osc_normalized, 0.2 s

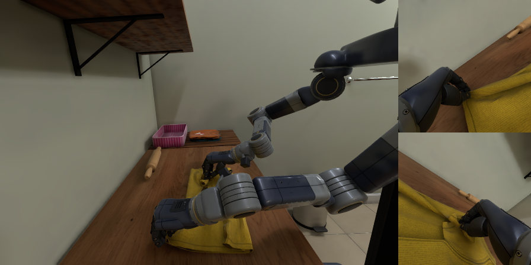R 541 -123 33, 40 -12 -91, 87 -25 42, 0, tips 14 46 123, 22 52 126, 1 51 126, -12 46 122, -27 49 109. L 642 144 34, 31 -21 -93, -93 14 -35, 0, tips 15 -40 125, 21 -52 126, 6 -51 126, -12 -47 122, -28 -49 109. Base. Camera 521 521 394, 7 -96 -27, -100 -6 -5

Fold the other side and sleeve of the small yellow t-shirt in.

[0.000, 0.000, 0.000, 0.000, 0.000, 0.000, 1.00, 0.000, 0.000, 0.000, 0.000, 0.000, 0.000, 0.000, 0.000, 0.000, 0.000, 0.000, 0.000, 0.000, 0.000, 0.000, 0.048, -0.003, -0.031, -0.007, 0.043, -0.018, 1.00, 0.000, 0.000, 0.000, 0.000, 0.000, 0.000, 0.000, 0.000, 0.000, 0.000, 0.000, 0.000, 0.000, 0.000, 0.000, 0.000, 0.000, 0.000]
